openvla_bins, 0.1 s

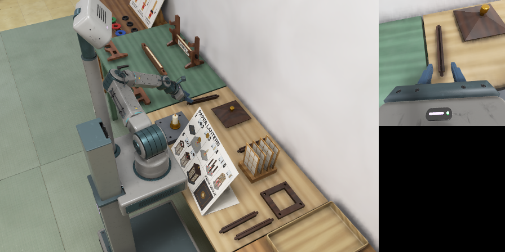R -1 -164 2098, 64 31 70, 35 70 -62, 46. Base. Camera 1498, 2 -67 -74

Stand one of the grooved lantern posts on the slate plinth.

132 131 134 128 128 128 106 128 128 128
